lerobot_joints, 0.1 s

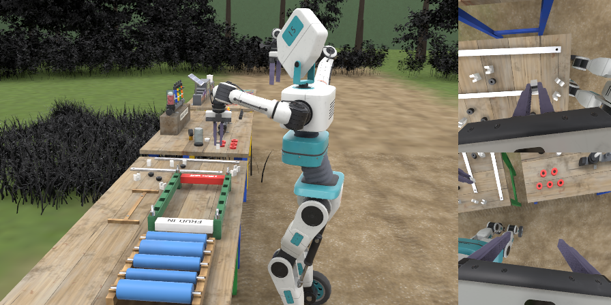R joints 8 130 19 96 -45 109 -163, 310 -403 427, 0 0 -100, 0 -100 0, 128. L joints 105 5 -106 74 108 -80 -3, 495 -13 143, 1 0 -100, -93 -36 -1, 17. Torso joints 366. Base. Camera -284 1879 721, 34 -89 -29, -93 -36 1
{"right_j1.pos": 8.4, "right_j2.pos": 130.3, "right_j3.pos": 19.0, "right_j4.pos": 95.6, "right_j5.pos": -44.6, "right_j6.pos": 108.6, "right_j7.pos": -162.6, "right_grip.pos": 100, "left_j1.pos": 105.1, "left_j2.pos": 5.0, "left_j3.pos": -106.4, "left_j4.pos": 74.1, "left_j5.pos": 108.3, "left_j6.pos": -80.0, "left_j7.pos": -3.4, "left_grip.pos": 13, "t1.pos": 366.5, "forward.pos": 0.0, "left.pos": 0.0, "turn_left.pos": 0.0}

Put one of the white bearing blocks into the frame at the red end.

{"right_j1.pos": 8.4, "right_j2.pos": 130.3, "right_j3.pos": 18.9, "right_j4.pos": 95.7, "right_j5.pos": -44.6, "right_j6.pos": 108.5, "right_j7.pos": -162.6, "right_grip.pos": 100, "left_j1.pos": 107.5, "left_j2.pos": 14.2, "left_j3.pos": -105.6, "left_j4.pos": 86.3, "left_j5.pos": 108.0, "left_j6.pos": -80.4, "left_j7.pos": -1.4, "left_grip.pos": 0, "t1.pos": 366.6, "forward.pos": 0.0, "left.pos": 0.0, "turn_left.pos": 0.0}
